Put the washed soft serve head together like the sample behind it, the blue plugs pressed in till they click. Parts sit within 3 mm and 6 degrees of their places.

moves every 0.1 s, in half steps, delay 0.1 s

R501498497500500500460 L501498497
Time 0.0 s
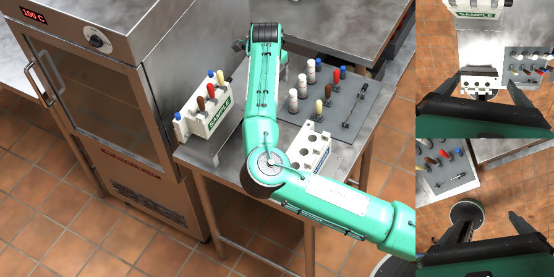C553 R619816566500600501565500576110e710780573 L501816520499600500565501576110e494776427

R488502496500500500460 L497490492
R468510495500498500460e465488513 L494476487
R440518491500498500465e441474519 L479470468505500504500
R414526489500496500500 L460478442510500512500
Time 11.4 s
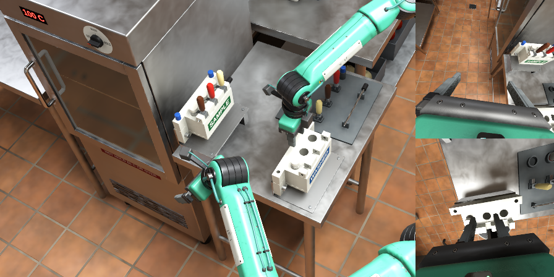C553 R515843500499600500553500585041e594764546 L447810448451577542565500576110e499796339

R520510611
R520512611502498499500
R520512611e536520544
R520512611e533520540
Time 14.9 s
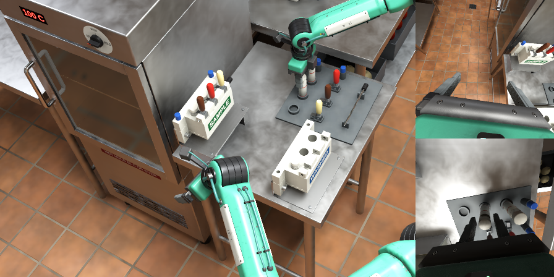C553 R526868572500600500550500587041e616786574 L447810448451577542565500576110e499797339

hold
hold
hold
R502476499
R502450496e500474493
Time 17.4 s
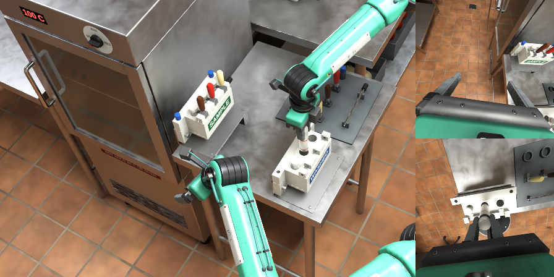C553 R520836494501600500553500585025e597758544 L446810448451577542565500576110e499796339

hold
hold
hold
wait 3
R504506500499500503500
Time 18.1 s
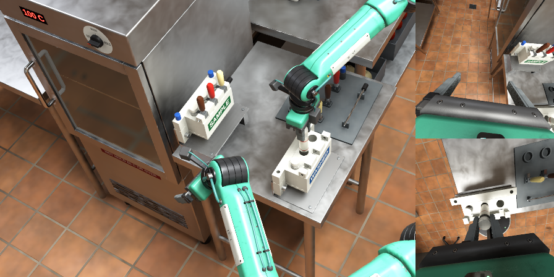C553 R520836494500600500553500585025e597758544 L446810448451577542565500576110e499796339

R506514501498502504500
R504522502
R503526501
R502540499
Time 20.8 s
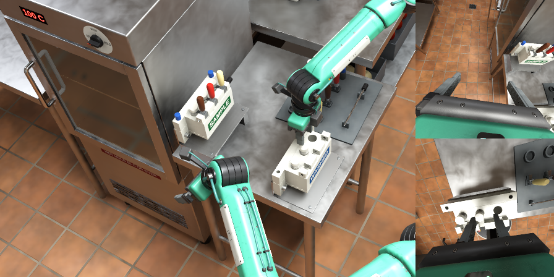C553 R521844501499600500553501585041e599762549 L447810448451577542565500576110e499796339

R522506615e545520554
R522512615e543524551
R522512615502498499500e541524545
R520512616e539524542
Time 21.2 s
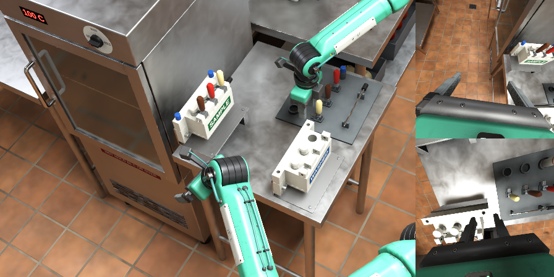C553 R525844524499600499553501585041e609765561 L447810448451577542565500576110e499796339

R521512613e538526540
R522514615e535526535
R522512615500498500500e532528531
R519512614e530528528
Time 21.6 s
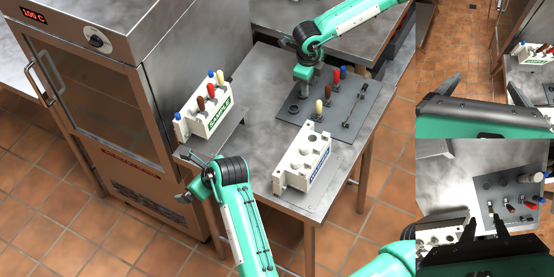C553 R529847548499600500552501586041e618770569 L447810448451577542565500576110e499796339

R521512613e526530526
R521514613e521528522
R521516610
R518526593503498501500
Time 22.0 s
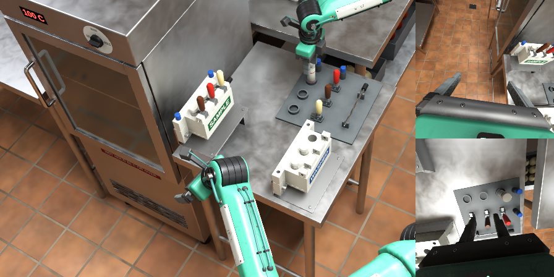C553 R532850572499600499551501586041e625775575 L447810448451577542565500576110e499797339

R514534570
R508536538
R504528514500500500500
R503514501
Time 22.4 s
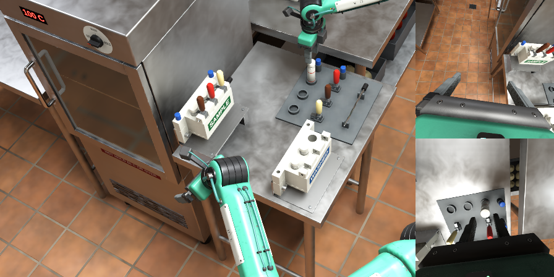C553 R535857587499600500550501587041e627781578 L447810448451577542565500576110e499796339

hold
R503498498
hold
hold
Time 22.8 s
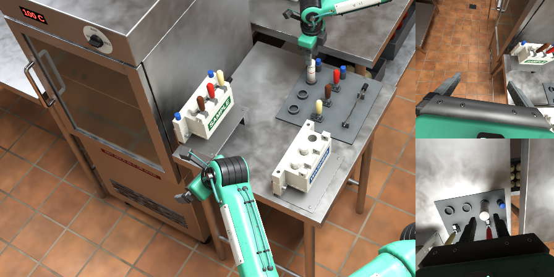C553 R535859587499600500550501587041e626782578 L447810448451577542565500576110e499796339

hold
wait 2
R503512501
R501526502503500501500
R501536502
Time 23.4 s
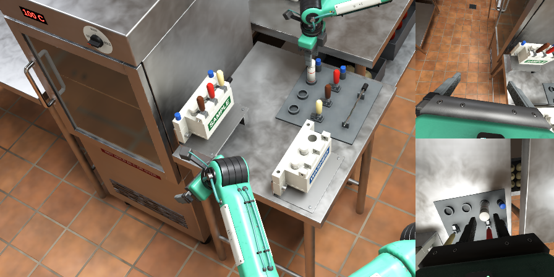C553 R535860587499600500550501587041e626783578 L447810448451577542565500576110e499796339

R502536499
R502528499
R502516499
R504506500
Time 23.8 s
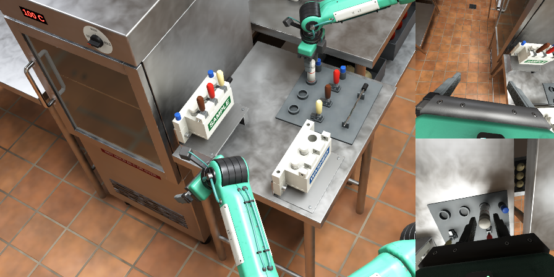C553 R534867588499600501550500587041e625786578 L446810448451577542565500576110e499796339

R504502500
hold
R503498501500500500460
hold
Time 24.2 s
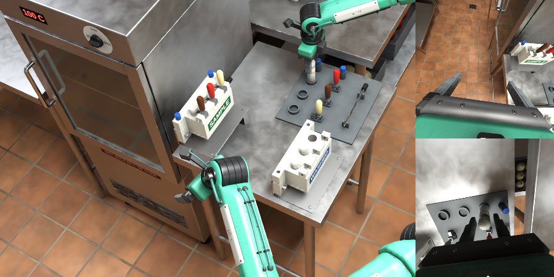C553 R535868587499600501550500587041e625787579 L447810448451577542565500576110e499796339

hold
hold
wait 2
R502476499e494488494
R501450494e497474492
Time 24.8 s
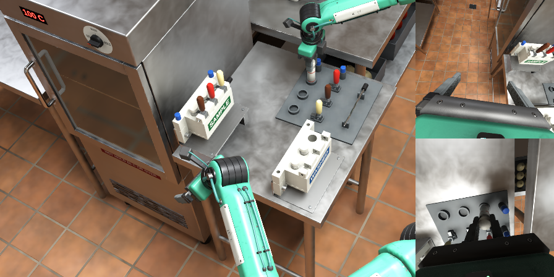C553 R535868588499600501550500587025e625787578 L447810448451577542565500576110e499796339

R500424474e501462490
R500414448500502500500e501456487
R497420421e495454482
R493434404e489458479
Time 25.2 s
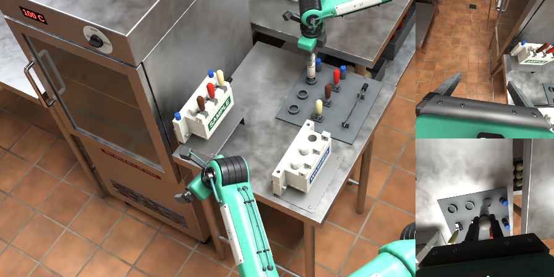C553 R534855582499600501551499586025e626779577 L447810448451577542565500576110e499796339

R492450396e482464476
R491460391497502499500e478466474
R494466387e474468471
R494466387
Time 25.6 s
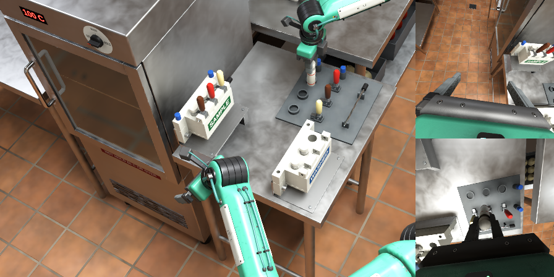C553 R532844561500600501551499586025e624770572 L446810448451577542565500576110e499797339

R494468387
R492468388500502500500
R492468388e461470458
R492468388e461468454
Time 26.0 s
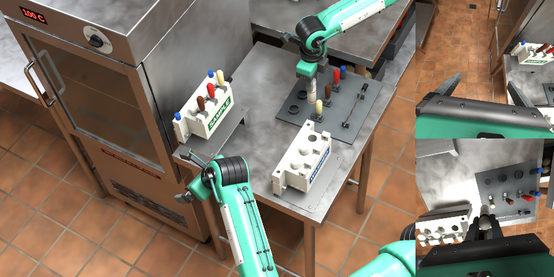C553 R530838538500600501552499585025e618763565 L447810448451577542565500576110e499796339

R493470390e460472452
R494476395e461480454
R497492414498502501500e463490462
R499508436e468500473
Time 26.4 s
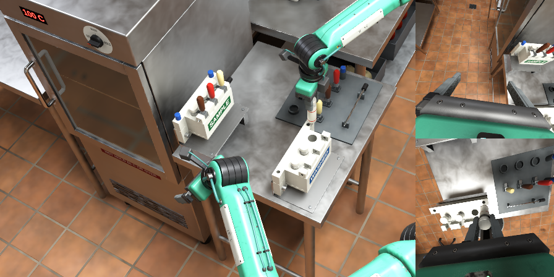C553 R528832515500600501552499585025e610757556 L447810448451577542565500576110e499796339

R502518466e476506485
R501522487
R503516498
hold
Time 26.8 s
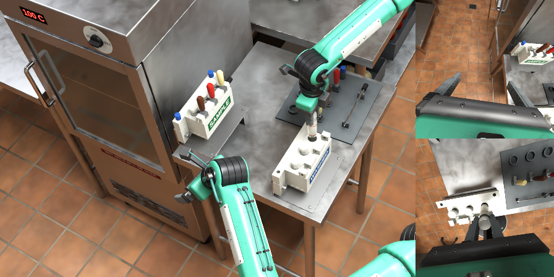C553 R527835506500600501553500585025e606757552 L446810448451577542565500576110e499796339

R503498501
hold
hold
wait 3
R506506501502500499500
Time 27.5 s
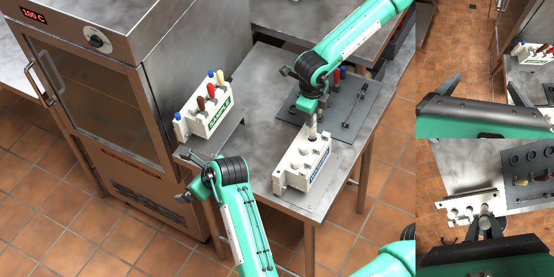C553 R527836506500600500553500585025e606757552 L446810448451577542565500576110e499796339

R506514501
R504522500503500501500
R503526501
R503540501
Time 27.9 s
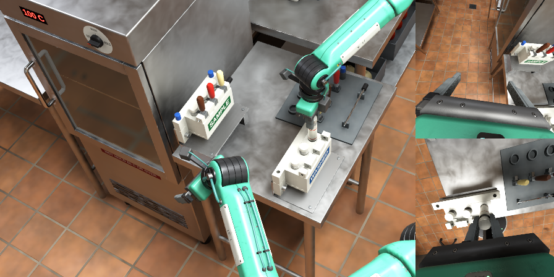C553 R528840506500600502553499585025e605758552 L446810448451577542565500576110e499796339

R504556502e482526502
R506564501e479528501
R504558500e481526500
R504544500e483522499
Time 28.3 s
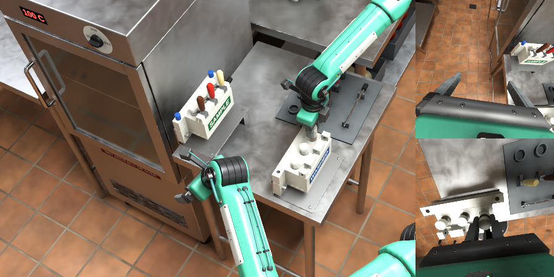C553 R528851506500600501553499585025e602762553 L446810448451577542565500576110e499796339

R504528500e487518499
R506512501e493510500
hold
hold
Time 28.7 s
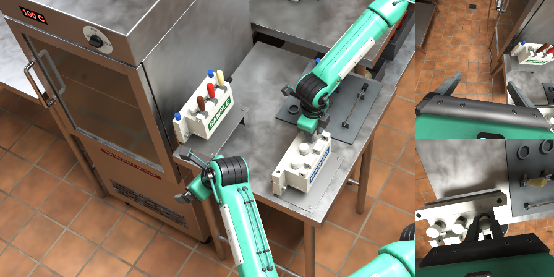C553 R528857506499600502553499585025e600765553 L446810448451577542565500576110e499796339

hold
R503500501500500500516
hold
R503500501
hold
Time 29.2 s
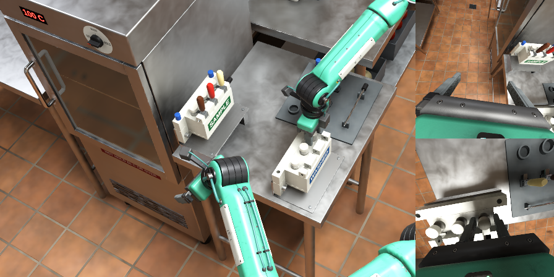C553 R528857506499600502553499585041e600765553 L447810448451577542565500576110e499796339

hold
hold
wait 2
R503474501
R504452502
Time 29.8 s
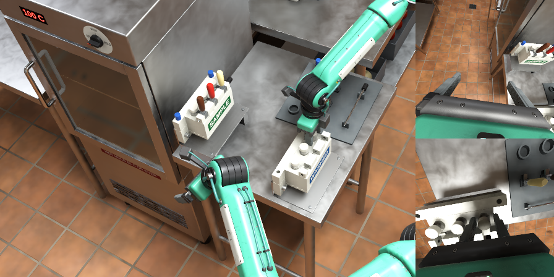C553 R528857506500600502553499585041e600765553 L447810448451577542565500576110e499796339

R504436514
R508438531500498500495
R513456563e539490527
R519478595e545502540
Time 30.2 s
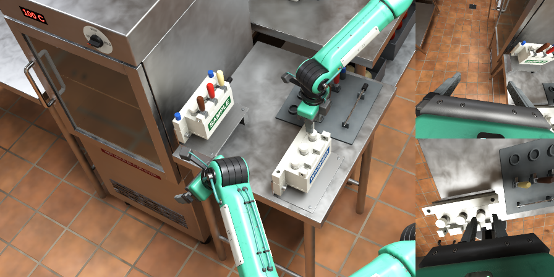C553 R528845511499600502552499585036e605761554 L447810448451577542565500576110e499796339

R521496613499500498500e548516548
R520508616e546526549
R520514616500498500500e543528544
R520514616e542526539
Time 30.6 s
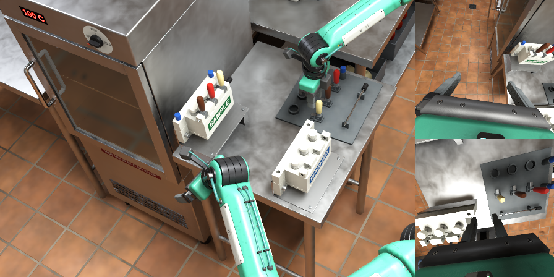C553 R532844534500600501552499585036e615763564 L447810448451577542565500576110e499796339

R521514613e538528537
R521514613500500500500e536530534
R520514616500498500500e531530530
R520514616e528530525
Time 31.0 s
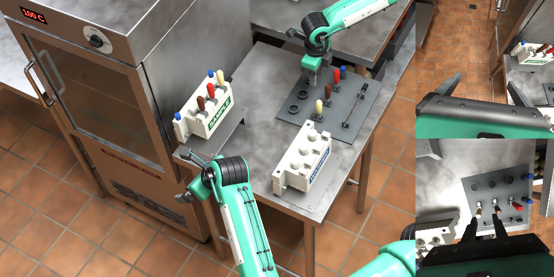C553 R535847557500600501551500586036e624768572 L447810448451577542565500576110e499796339

R520514616e524530522
R521514613e519532521
R521516613500498500500e512534518
R519518610
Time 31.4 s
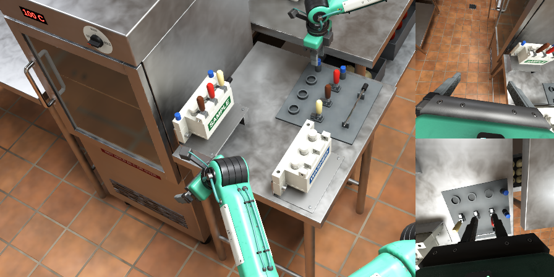C553 R539851581500600500551500586036e631775577 L447809448451577542565500576110e499796339

R518528593e505552518
R514534570e501552516
R512536540
R504526514
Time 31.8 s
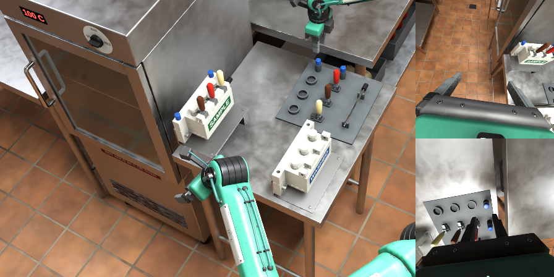C553 R542857599500600500550500586036e633784581 L447810448451577542565500576110e499796339

R502514499
R501504497
hold
hold
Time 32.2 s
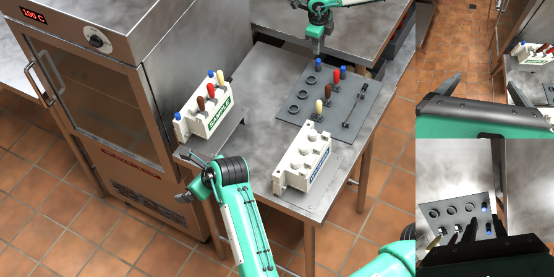C553 R542860600500600500550500587036e632786581 L447810448451577542565500576110e499796339

R503498501
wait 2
R502520499
R502544499
R503566501
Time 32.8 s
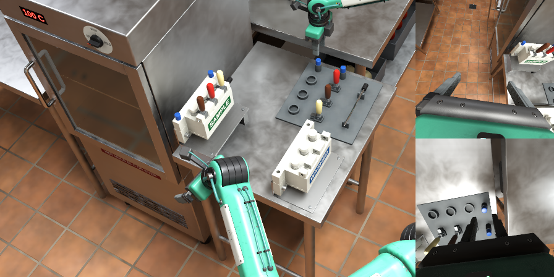C553 R542863600500600500550500587036e632787581 L447810448451577542565500576110e499796339

R503570501
R502556499499500503500
R502534499
R503514501
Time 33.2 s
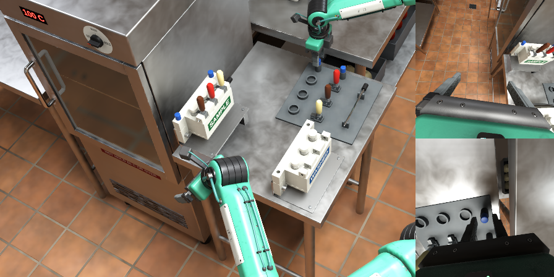C553 R541876600499600500550500586036e631793582 L446810448451577542565500576110e499796339

hold
hold
R503498498500500500464
hold
hold
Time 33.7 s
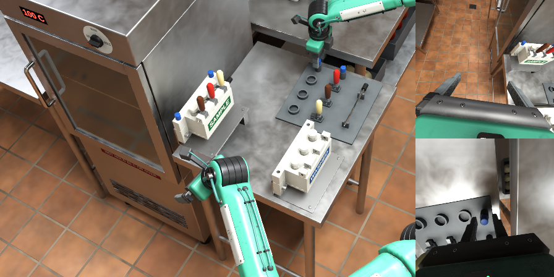C553 R542877600499600500550500586034e631795582 L447810448451577542565500576110e499796339

R503498501
hold
hold
hold
R502476499
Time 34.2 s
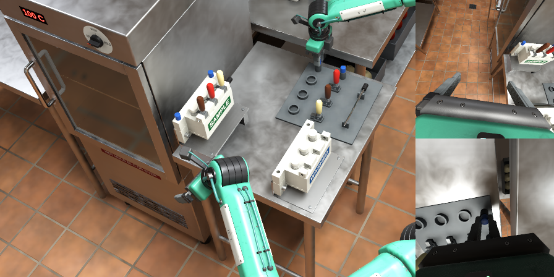C553 R542877600499600500550500586017e631795582 L447810448451577542565500576110e499796339

R502450499
R499426491e500462493
R496416479
R486418452
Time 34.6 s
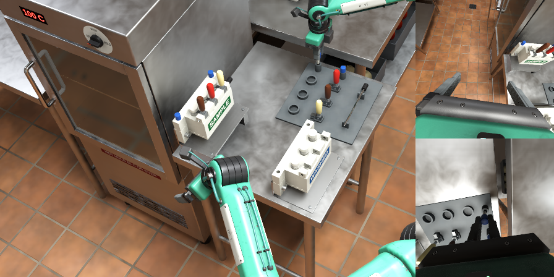C553 R541866599499600500550500586017e632790582 L447810448451577542565500576110e499796339

R475428425
R468448404
R467462395e463470476
R466474389499502498500e458472472
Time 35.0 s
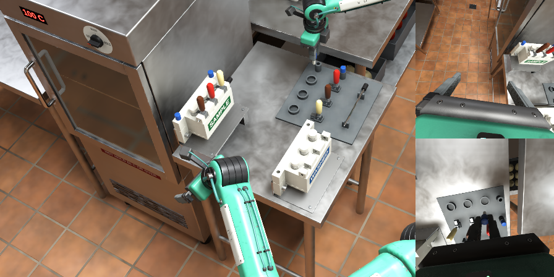C553 R536853583499600500550500587017e630782579 L447810448451577542565500576110e499796339

R466480389e453478471
R464482390e452482469
R464484390e449484466
R464484390e447486463
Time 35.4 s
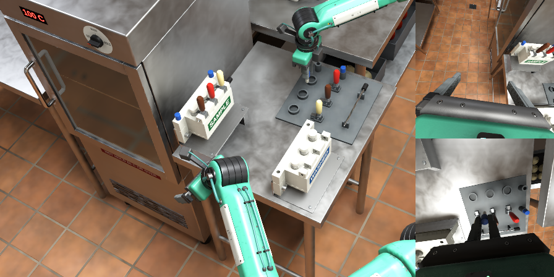C553 R528849560500600500551500586017e621776573 L446810448451577542565500576110e499796339

R464484390e445486459
R465482391e443488456
R467484390498502501500e442488452
R466484389
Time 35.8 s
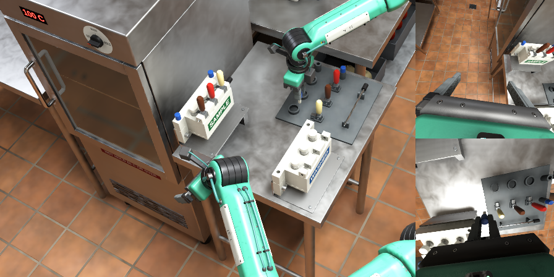C553 R520846537500600500551500586017e610772565 L446810448451577542565500576110e499796339

R466484389
R464482390
R464482390
R467484390e442492428
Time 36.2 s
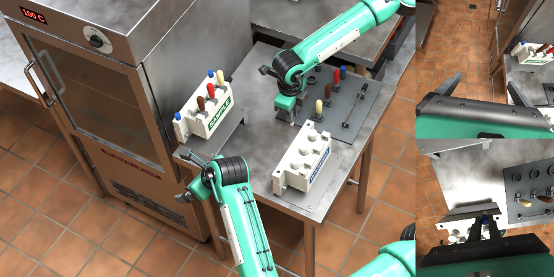C553 R512843513500600500552500586017e598770554 L446810448451577542565500576110e499796339

R467484390501502502500
R466484393
R469490396
R472504413
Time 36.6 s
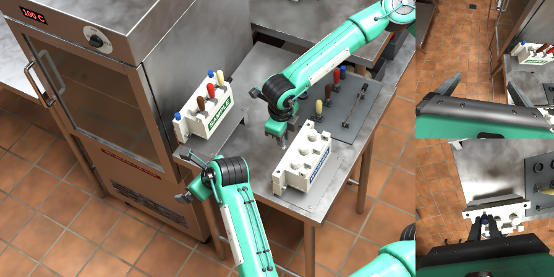C553 R505841491500600500553500585017e587768538 L447810448451577542565500576110e499796339

R481516434
R490524463
R499524487
R503516501
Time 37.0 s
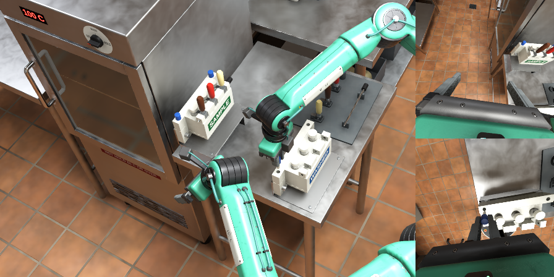C553 R501844479500600500553500585017e579772528 L446810448451577542565500576110e499796339

hold
hold
hold
hold
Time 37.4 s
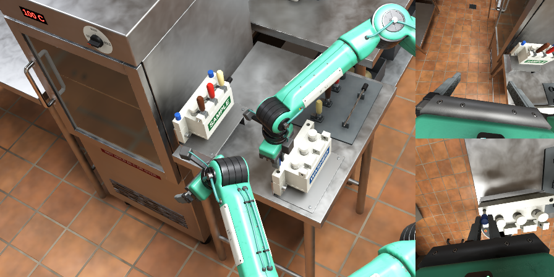C553 R501846479500600500553500585017e579773528 L447810448451577542565500576110e499796339

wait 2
R503504501
R501512502501502497500e493508490
R503518501
R503522501
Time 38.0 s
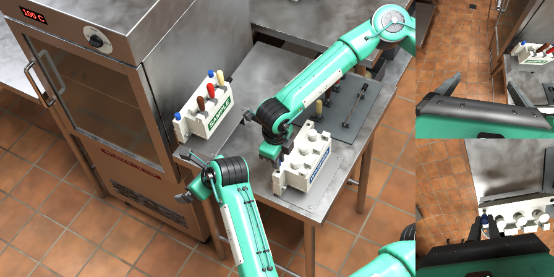C553 R501847479500600500553500585017e579773528 L447810448451577542565500576110e499796339

R504530500
R503538501
R503536501
R503528501
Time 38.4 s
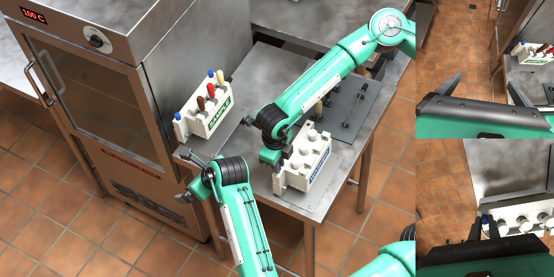C553 R501853479501600500553499585017e577776528 L447810448451577542565500576110e499796339

R504520500
R504522502
R504524502
hold
